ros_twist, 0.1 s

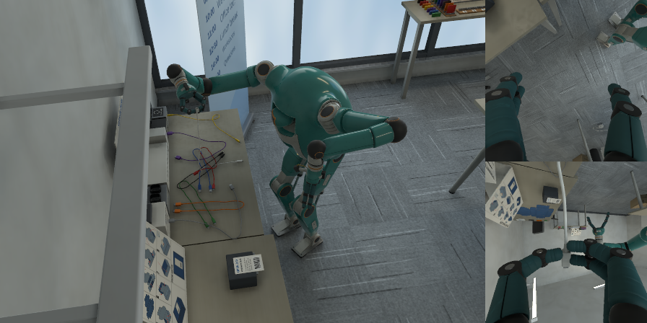R 530 -117 1176, 8 91 -40, -100 9 1, 6, tips 0 -13 129, 12 9 130, -12 11 131. L 332 422 995, 1 1 -100, -86 -51 -1, 126, tips 0 75 145, 12 -74 147, -12 -74 147. Base. Camera 1191 1276 2312, -39 -62 -69, -82 57 -5

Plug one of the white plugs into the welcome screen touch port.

right_twist: {linear: {x: -0.010, y: 0.001, z: 0.134}, angular: {x: 0.35, y: -0.09, z: 0.00}}
right_gripper: {position: 0.000}
right_thumb: {thumb_x: 0.000, thumb_y: 0.000, thumb_z: 0.000}
right_index: {index_x: 0.000, index_y: 0.000, index_z: 0.000}
right_middle: {middle_x: 0.000, middle_y: 0.000, middle_z: 0.000}
left_twist: {linear: {x: 0.000, y: 0.000, z: 0.000}, angular: {x: 0.00, y: 0.00, z: 0.00}}
left_gripper: {position: 0.126}
left_thumb: {thumb_x: 0.000, thumb_y: 0.000, thumb_z: 0.000}
left_index: {index_x: 0.000, index_y: 0.000, index_z: 0.000}
left_middle: {middle_x: 0.000, middle_y: 0.000, middle_z: 0.000}
cmd_vel: {linear: {x: 0.000, y: 0.000}, angular: {z: 0.00}}
